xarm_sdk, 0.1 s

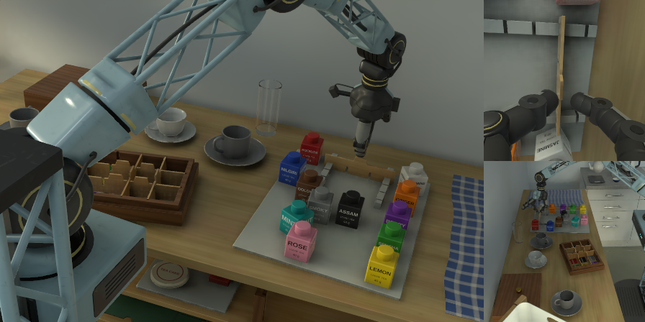R 860 -328 101, 13 1 -99, 99 2 13, 13, tips 0 -19 176, 30 125 157, 0 17 178, -30 125 157. Base. Camera -494 -529 849, 79 31 -53, 40 -91 7
arm.set_servo_cartesian([859.7, -328.4, 100.7, 172.5, -0.1, 91.3])
arm.set_gripper_position(70)
arm.move_thumb(0.0, -18.8, 175.7)
arm.move_index(30.3, 124.6, 157.1)
arm.move_middle(0.0, 17.0, 177.8)
arm.move_ring(-30.3, 124.6, 157.1)
base.move(0.0, 0.0, 0.0)

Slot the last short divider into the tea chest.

arm.set_servo_cartesian([859.2, -328.5, 75.7, 172.5, -0.1, 91.3])
arm.set_gripper_position(53)
arm.move_thumb(0.0, -15.8, 175.7)
arm.move_index(30.3, 124.7, 157.4)
arm.move_middle(0.0, 14.5, 177.8)
arm.move_ring(-30.3, 124.6, 157.3)
